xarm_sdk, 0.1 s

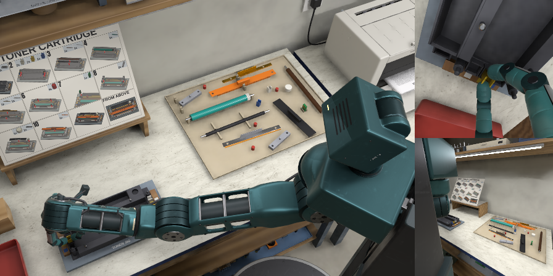R 625 306 53, 0 4 -100, -84 54 2, 84, tips 0 -122 127, 12 7 153, -13 7 152. Base. Camera 36 581 1252, 30 -51 -80, -85 -53 3
arm.set_servo_cartesian([625.4, 306.2, 52.8, 178.8, 2.2, -122.5])
arm.set_gripper_position(485)
arm.move_thumb(0.0, -122.4, 126.6)
arm.move_index(12.3, 7.1, 152.9)
arm.move_middle(-12.9, 7.4, 152.4)
base.move(0.0, 0.0, 0.0)

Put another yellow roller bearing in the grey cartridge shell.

arm.set_servo_cartesian([625.3, 306.2, 50.7, 178.8, 2.2, -122.6])
arm.set_gripper_position(508)
arm.move_thumb(0.0, -120.4, 129.5)
arm.move_index(19.3, 11.1, 153.9)
arm.move_middle(-16.9, 9.4, 151.4)
base.move(0.1, 0.0, 0.0)
